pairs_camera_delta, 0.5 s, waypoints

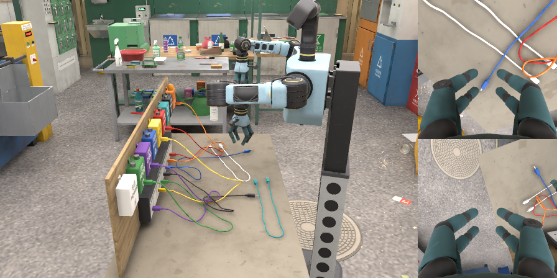R 167 -275 1968, -1 91 41, -32 39 -87, 30, tips 18 -23 131, 19 24 131, -19 23 131, -19 -24 131. L 151 6 1779, 3 91 41, -82 -22 53, 30, tips 19 23 131, 19 -23 131, -19 -23 131, -19 23 131. Base. Camera 1657, -1 -92 -40

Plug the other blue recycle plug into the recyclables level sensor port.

R: position x=+0 y=+0 z=+0 grip=+1 index index_x=+0 index_y=+0 index_z=+0 middle middle_x=+0 middle_y=+0 middle_z=+0 ring ring_x=+0 ring_y=+0 ring_z=+0 | L: position x=+16 y=+26 z=+43 rotation rx=+1.0 ry=+24.9 rz=+10.9 grip=-1 thumb thumb_x=+0 thumb_y=+0 thumb_z=+0 index index_x=+0 index_y=+0 index_z=+0 middle middle_x=+0 middle_y=+0 middle_z=+0 ring ring_x=+0 ring_y=+0 ring_z=+1 | base forward=+0 left=+0 turn_left=+0.0
